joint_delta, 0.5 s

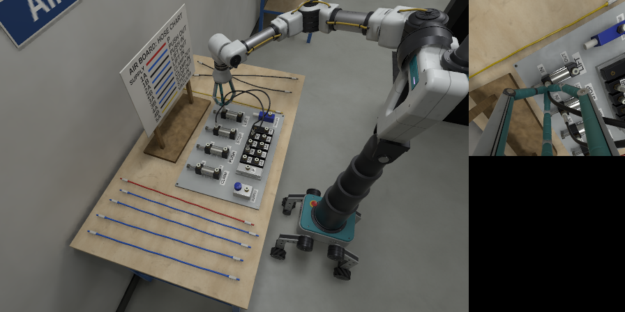R joints 76 30 -88 81 78 -82 -71, 657 -151 950, 0 0 -100, -54 84 0, 1, tips 0 -5 199, 8 3 199, -6 5 199. Torso joints 490. Base. Camera 331 692 1841, 17 -53 -83, -95 -30 -1

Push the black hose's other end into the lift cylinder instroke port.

R485489494474494514488543t500527487i466481481m535479481 B500500500
